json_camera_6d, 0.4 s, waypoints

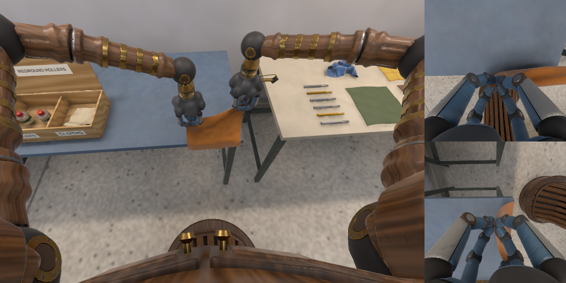R 132 -159 828, 0 51 86, -66 64 -38, 5, tips 0 -14 176, 11 2 176, 1 11 176, -12 -3 176. L -93 -91 831, 0 47 88, 67 -66 35, 5, tips 0 11 177, 10 2 176, -1 -13 177, -12 2 176. Base. Camera 798, 0 -51 -86
{"right": {"position": [0.132, -0.159, 0.828], "rotation": [0.748, 0.570, -0.338, -0.663, 0.644, -0.381], "gripper": 0.005, "thumb": [0.000, -0.014, 0.176], "index": [0.011, 0.002, 0.176], "middle": [0.001, 0.011, 0.176], "ring": [-0.012, -0.003, 0.176]}, "left": {"position": [-0.093, -0.091, 0.831], "rotation": [-0.745, -0.591, 0.310, 0.667, -0.658, 0.349], "gripper": 0.005, "thumb": [0.000, 0.011, 0.177], "index": [0.010, 0.002, 0.176], "middle": [-0.001, -0.013, 0.177], "ring": [-0.012, 0.002, 0.176]}, "base": [0.000, 0.000, 0.000]}

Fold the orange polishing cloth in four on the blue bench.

{"right": {"position": [0.130, -0.173, 0.866], "rotation": [0.749, 0.550, -0.370, -0.663, 0.622, -0.417], "gripper": 0.000, "thumb": [0.000, 0.000, 0.167], "index": [-0.012, 0.000, 0.160], "middle": [0.000, -0.012, 0.160], "ring": [0.012, 0.000, 0.160]}, "left": {"position": [-0.095, -0.104, 0.860], "rotation": [-0.746, -0.569, 0.348, 0.666, -0.635, 0.390], "gripper": 0.000, "thumb": [0.000, -0.006, 0.166], "index": [-0.013, 0.000, 0.160], "middle": [0.000, 0.012, 0.160], "ring": [0.012, 0.000, 0.160]}, "base": [0.000, 0.000, 0.000]}
